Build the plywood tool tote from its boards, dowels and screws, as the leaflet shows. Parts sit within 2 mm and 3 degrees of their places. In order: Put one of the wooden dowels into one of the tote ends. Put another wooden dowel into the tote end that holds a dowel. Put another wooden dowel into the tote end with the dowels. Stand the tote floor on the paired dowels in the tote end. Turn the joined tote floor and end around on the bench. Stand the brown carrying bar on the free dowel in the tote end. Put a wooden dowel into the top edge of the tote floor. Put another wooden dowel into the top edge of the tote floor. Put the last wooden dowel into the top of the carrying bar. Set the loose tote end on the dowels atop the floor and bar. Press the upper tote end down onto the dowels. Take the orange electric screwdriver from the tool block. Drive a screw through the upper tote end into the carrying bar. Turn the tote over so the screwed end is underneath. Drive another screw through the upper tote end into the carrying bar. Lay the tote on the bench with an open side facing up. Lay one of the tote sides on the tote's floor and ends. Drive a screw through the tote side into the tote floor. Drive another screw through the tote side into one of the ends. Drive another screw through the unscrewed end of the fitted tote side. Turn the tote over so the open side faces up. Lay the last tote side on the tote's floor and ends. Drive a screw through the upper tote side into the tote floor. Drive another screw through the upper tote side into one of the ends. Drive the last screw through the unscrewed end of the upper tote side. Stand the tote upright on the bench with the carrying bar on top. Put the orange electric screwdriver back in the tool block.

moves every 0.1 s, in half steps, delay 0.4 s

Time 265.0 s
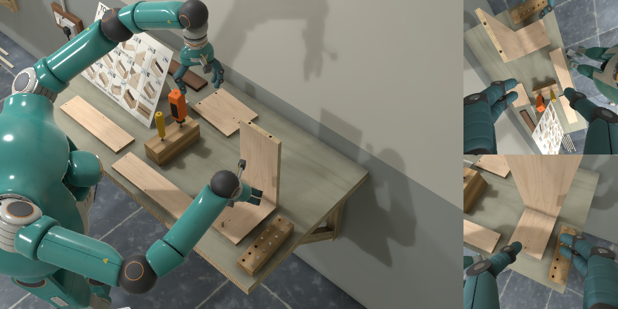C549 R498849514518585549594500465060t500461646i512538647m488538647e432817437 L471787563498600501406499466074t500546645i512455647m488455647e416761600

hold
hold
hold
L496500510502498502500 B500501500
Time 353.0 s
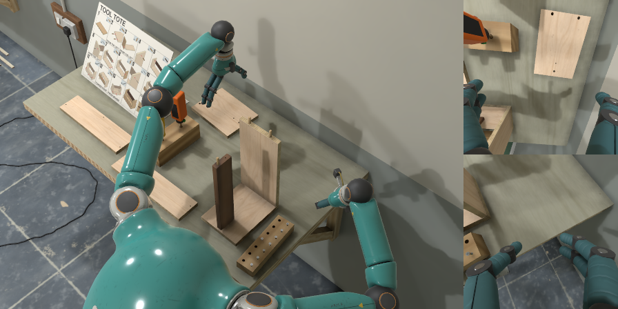C549 R570884534482585549594500535060t500461646i512538647m488538647e587859435 L490860631499600497570503572126t500592634i512409635m488409636e444820578

L510564502
L504546500
L500530502
L500518500
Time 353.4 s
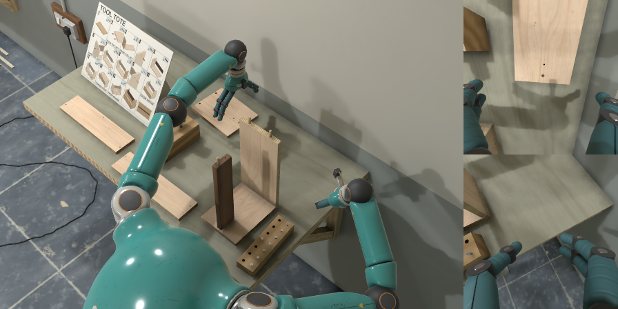C549 R570884534481585549594500535060t500461646i512538647m488538647e587859435 L498881634500600499574501568126t500592634i512409635m488409636e449830579

L500506500
hold
hold
hold
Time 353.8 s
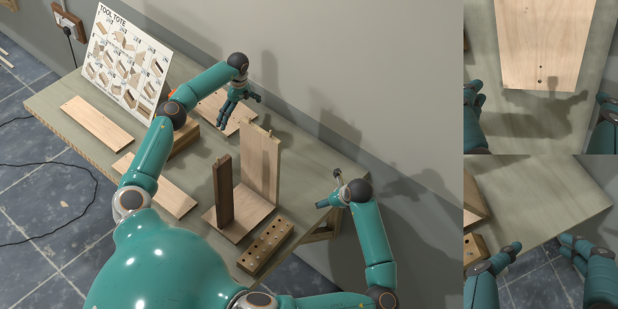C549 R570884534481585549594500535060t500461646i512538647m488538647e587859435 L499890634500600499574500568126t500592634i512409635m488409636e448833580

hold
L500502500
L498508500
L496516500500502500500
L496522502
L496530502502502500500
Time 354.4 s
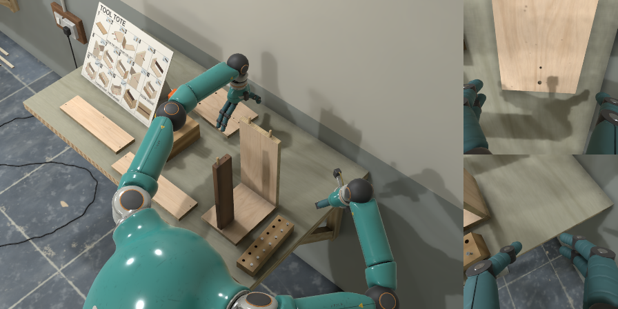C549 R570884533481585549594501535060t500461646i512538647m488538647e587859435 L499890634500600500574500568126t500592634i512409635m488409636e448833580

L496534502
L496530500
L498524500
L500516500
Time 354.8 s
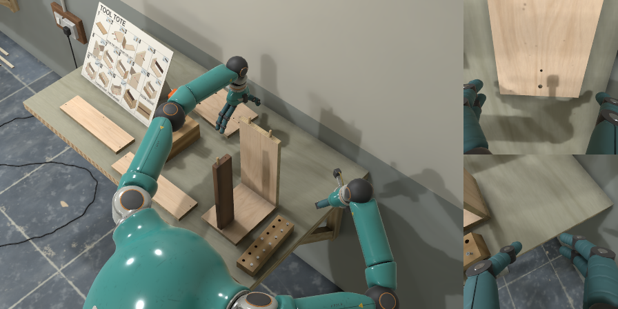C549 R570884533481585549594501535060t500461646i512538647m488538647e587859435 L498895635500600500574500567126t500592634i512409635m488409636e446835581

L500512500
hold
hold
hold
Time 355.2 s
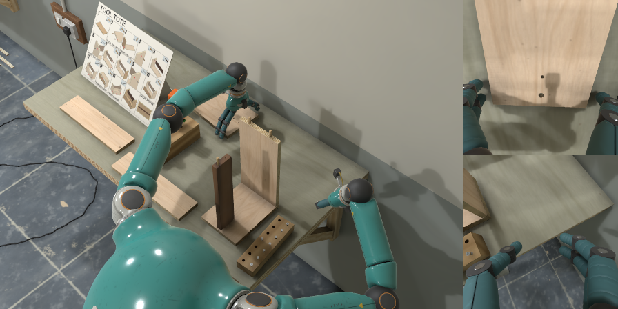C549 R570884534481585549594501535060t500461646i512538647m488538647e587859435 L498900635500600500574500567126t500592634i512409635m488409636e445838581

Rt500501500i500499500m500499500 Lt500493505i500508506m500509506
Rt500507498i500495499m500495499 Lt500489508i500511508m500512508
Rt500504500i500497500m500497500 Lt500489508i500512508m500512508
Rt500506499i500495500m500495500 Lt500489507i500512507m500512507
Rt500514497i500489498m500489498 Lt500499500i500502501m500501501
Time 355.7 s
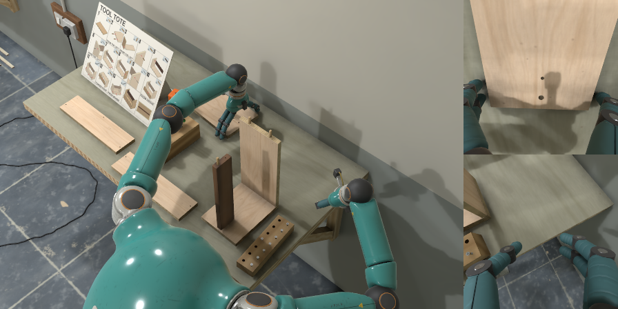C549 R570884533481585549594501535060t500461646i512538647m488538647e587859435 L498901635500600500574500567126t500591635i512410636m488411637e445838581

Rt500504500i500497500m500497500 Lt500492504i500507503m500507503
Rt500496501i500502501m500502501 Lt500482507i500514505m500514505
Rm500505501 Lt500475509i500520507m500520507
hold
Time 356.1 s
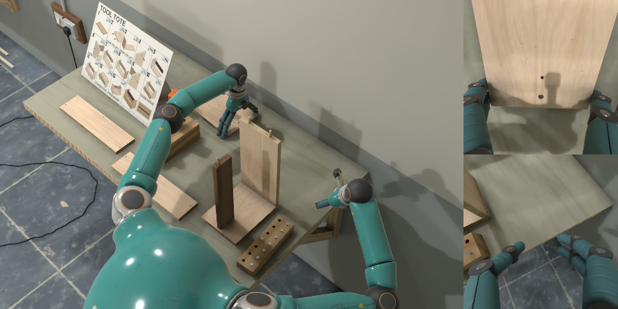C549 R570884533481585549594500535044t500470644i512531646m488531646e587859435 L497900635500600500574500567126t500584641i512417642m488417642e445838581

Ri500501500 Lt500475508i500520507m500520507
Rt500499500
hold
hold
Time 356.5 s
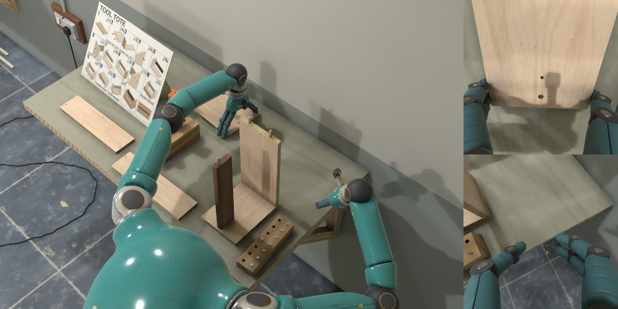C549 R570884533481585549594500535050t500466645i512533647m488533647e587859435 L498900635500600500574500567126t500582641i512418642m488418642e445838581

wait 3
R498498504500500502500 L504504498
R492496510498504506500 L510504490
R484490522496510514500 L523504476
R475484535495518524500 L539504459
R467476547491524532500 L551504445
R459470559489530538500 L563504433e516486496
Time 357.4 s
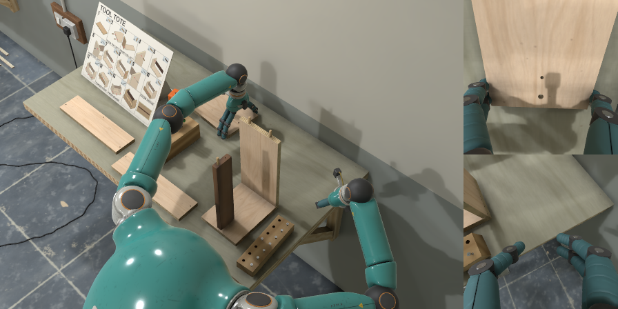C549 R569883534480585549594502534050t500466645i512533647m488533647e587859436 L498901634500600500574500567126t500582641i512419642m488418642e445838581

R453468567487532542500 L568504427
R449468569487534546500 L570504423
R451468567489534544500 L568504423
R451468567489534544500 L568504421
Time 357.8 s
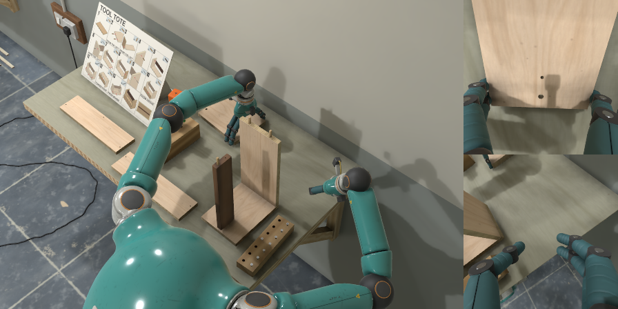C549 R562879544470582548595525517050t500466645i512533647m488533647e584858447 L507901624500600501574500567126t500582641i512419642m488419642e446836581

R451468567487534544500 L566500425498500498500
R449468569487536546500 L563496431496502496500
R451470567489534544500 L549482445490500490500
R451472563489532540500 L531460465482500482500
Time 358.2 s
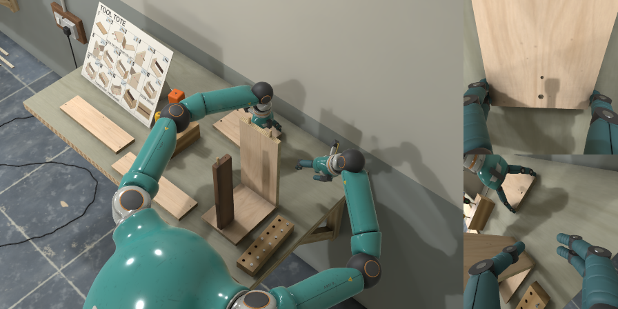C549 R552871559456574551583556490050t500466645i512533647m488533647e578857461 L521901608500600500574500567126t500582641i512419642m488419642e453834578

R451482559491528534500 L510438488471500475500
R455494555493522528500 L492422508461500467500
R463506545496514518500 L480422520459500463500
R471514535498506508500 L477430524461502465500
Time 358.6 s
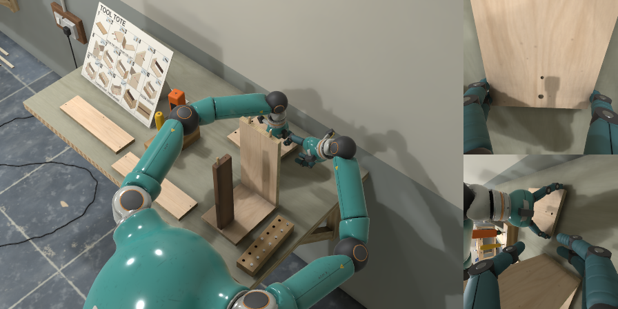C549 R541865574447563557555576466050t500466645i512533647m488533647e571856472 L532897595507600493575500567126t500582641i512419642m488419642e457834576

R479516524500502502500 L478448522469502473500
R486514514 L486464516480500482500
R494508506 L492482508490500490500
R498504502 L498492502
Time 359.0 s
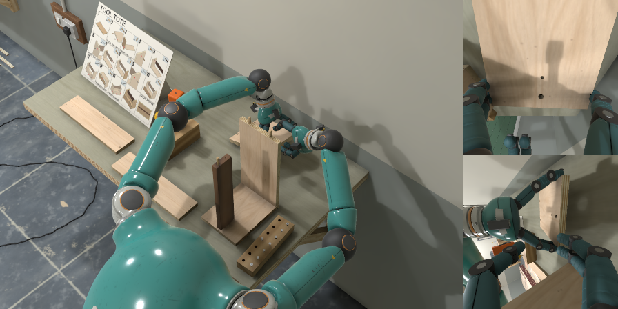C549 R533865584445557561539582458050t500466645i512533647m488533647e565857479 L530881598531589466575500567126t500582641i512419642m488419642e448834580

hold
R500500500
hold
hold
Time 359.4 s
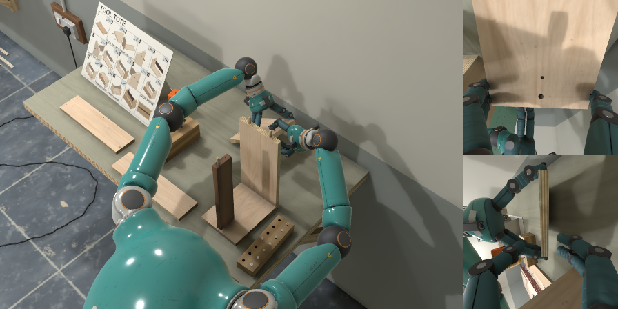C549 R531867586445557561539582458050t500466645i512533647m488533647e563858480 L528876600539582457575500567126t500582641i512419642m488419642e446835581

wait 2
R500502502t500505500i500495500m500495500
R500506504500502502500
R498514510t500505500i500494500m500495500
R494520516498502500500t500505500i500495500m500495500
R487526524498502500500t500505499i500496499m500496499
R481528530t500515495i500488496m500488497
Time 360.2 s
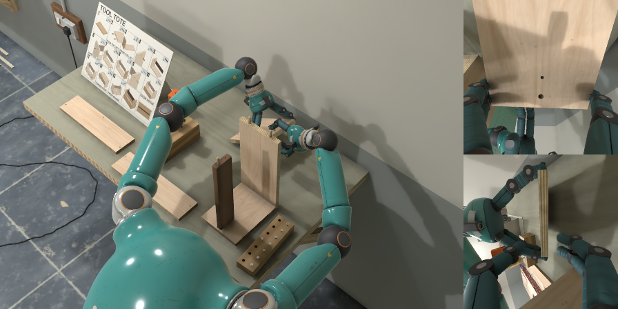C549 R531867587445557561539582458046t500468645i512531647m488531647e563858481 L528876600538582458575500567126t500582641i512419642m488419642e446835581

R473532533500502500500t500504499i500496499m500497499
R471532535t500497501i500502501m500501501
R469532535
R469532535
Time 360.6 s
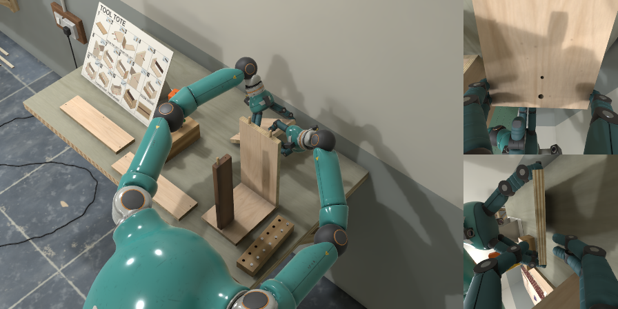C549 R529872591445557561537582457034t500475645i512525646m488526646e558859484 L528876600538582458575500567126t500582641i512419642m488419642e446835581

R473530531t500498501
R477524526
R484516518
R490510510
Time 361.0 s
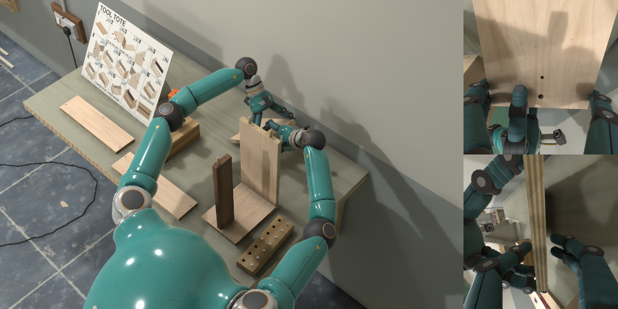C549 R523879598446557562537582456032t500475645i512524646m488524646e550859490 L528876600538582458575500567126t500582641i512419642m488419642e446835581

R496504504
Lt500475509i500518507m500519507
hold
hold
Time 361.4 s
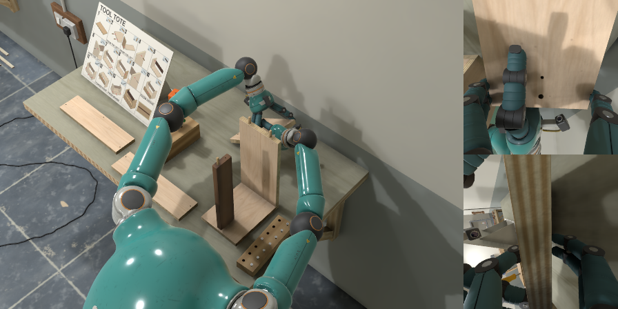C549 R518884603446557562537582457034t500474646i512525647m488524646e544859493 L528876600538582458575500567126t500582641i512419642m488419642e446835581

R500500500t500504500i500496500m500496500
Rt500505500i500495500m500495500
Rt500505500i500495500
Rt500505500i500495500m500495500
Rt500505500i500495500m500495500
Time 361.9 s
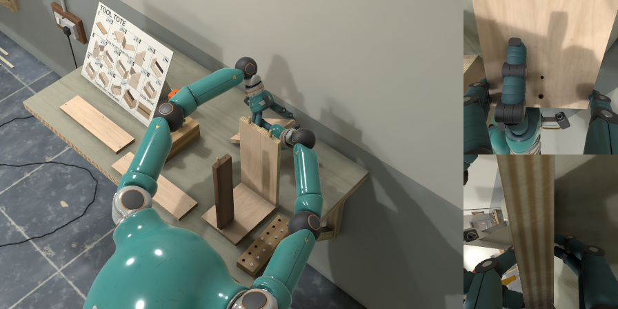C549 R518884603446557562537582457032t500475646i512524647m488524646e544858493 L528876600538582458575500567126t500582641i512419642m488419642e446835581

Rt500505500i500495500m500495500
Rt500505500i500495500m500495500
Rt500505500i500495500m500495500
Rt500505500i500499500m500500499
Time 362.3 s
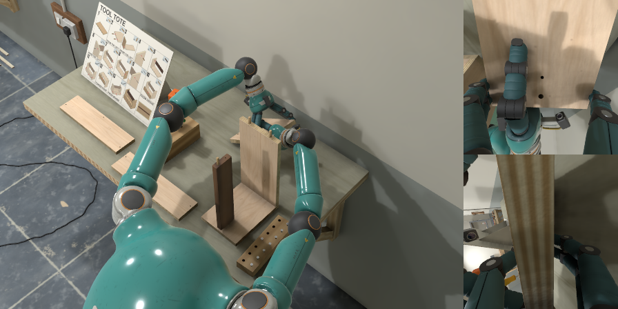C549 R518884603446557562537582457020t500481646i512518647m488518647e544858493 L528876600538582458575500567126t500582641i512419642m488419642e446835581

Rt500507497i500495498m500495498
Rt500520490i500484493m500484493
Rt500531480i500474486m500474487
Rt500533478i500471485m500472486
hold
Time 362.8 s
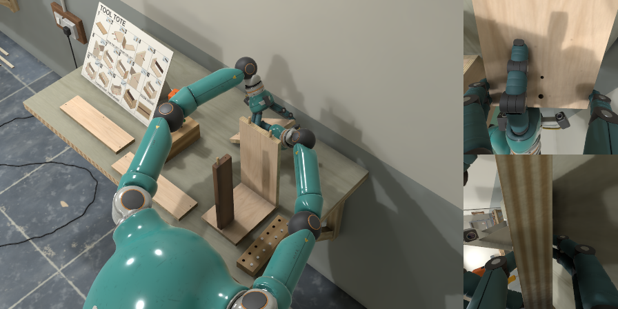C549 R518884603446557562537582457011t500487646i512515647m488515646e544858493 L528876600538582458575500567126t500582641i512419642m488419642e446835581

Rm500472486
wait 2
Lt500487505i500509504m500509504
Lt500501500i500500501m500500501
Lt500502499i500499499m500499499
Lt500502498i500498498m500498498
Lt500503497i500497497m500497497
Lt500508494i500492494m500492494
Lt500509493i500491494m500491494
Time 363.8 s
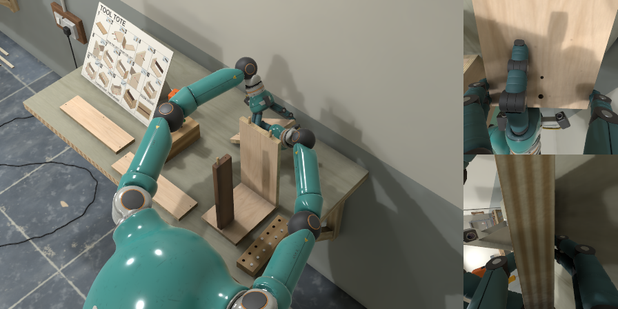C549 R518884603446557562537582456008t500488645i512514646m488513646e544858494 L528876600538582458575500567126t500584641i512417642m488417642e446835581

hold
Lt500503498
hold
hold
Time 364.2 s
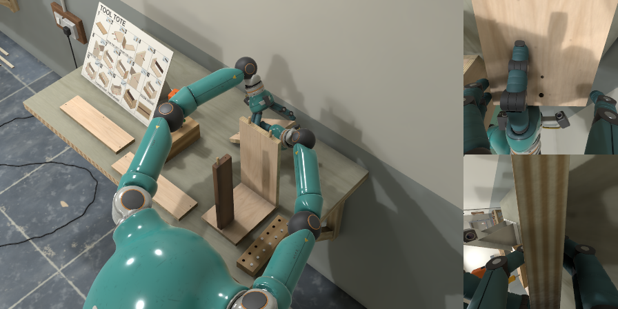C549 R518884603446557562537582456008t500488644i512514646m488514646e544858494 L528876600538582458575500567126t500589636i512412638m488412638e446835581

hold
L498498500
L496492504
L490482510
L486470514
L482462518
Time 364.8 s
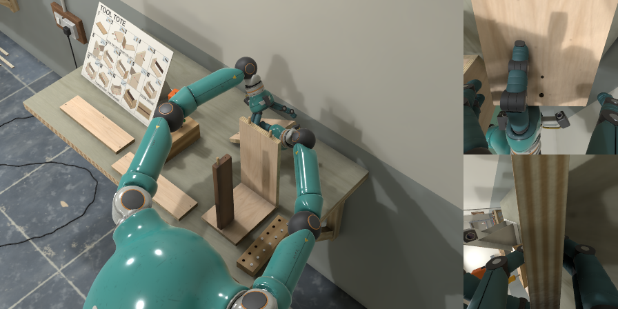C549 R518884603446557562537582456008t500488644i512514646m488514646e544858494 L528876600538582458575500567126t500594633i512407635m488408635e446835581

L480460518
L484468516
L490478512
L494488506
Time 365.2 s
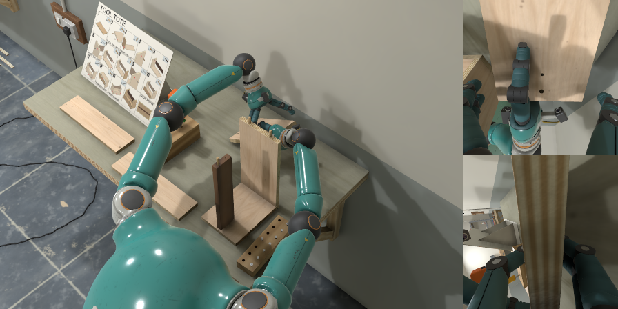C549 R518884603446557562537582456008t500488644i512514646m488514646e544858494 L526871603538582458575499567126t500594633i512407635m488407635e446833580

hold
hold
hold
R500492500 L490494496502502502500t500495504i500503502m500504502
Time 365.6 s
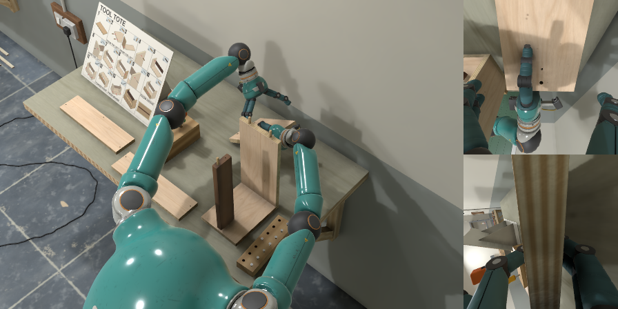C549 R518884603446557562537582456008t500488644i512514646m488514646e544858494 L523865606538582458575499567126t500594633i512407635m488407635e448830579

R500482500 L474484493504504502500t500494505i500504503m500504503
R500464498t500531480i500471484 L450470489510508502500t500494505m500505504
R500448498 L430458483516514502500t500493504i500506504m500504503
R500428496500504500500 L410446478518518502500t500492505i500506504m500506504
